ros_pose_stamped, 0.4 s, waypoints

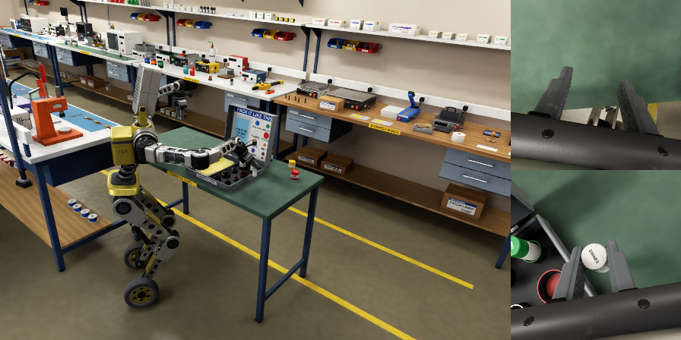R 636 -201 118, 64 9 -76, 14 -99 0, 24. L 291 339 252, 0 0 -100, 26 -97 0, 51. Base. Camera 6 -1975 1019, 30 85 -44, 95 -31 5
right_pose: {position: {x: 0.6356, y: -0.2010, z: 0.1184}, orientation: {x: -0.937, y: -0.065, z: -0.343, w: 0.023}}
right_gripper: {position: 0.0236}
left_pose: {position: {x: 0.2908, y: 0.3390, z: 0.2518}, orientation: {x: -0.991, y: -0.131, z: 0.001, w: 0.002}}
left_gripper: {position: 0.0505}
base: {forward: 0.0000, left: 0.0000, turn_left: 0.000}

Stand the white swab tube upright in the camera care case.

right_pose: {position: {x: 0.5653, y: -0.0644, z: 0.1191}, orientation: {x: -0.926, y: -0.159, z: -0.338, w: 0.059}}
right_gripper: {position: 0.0137}
base: {forward: -0.0002, left: 0.0000, turn_left: 0.000}
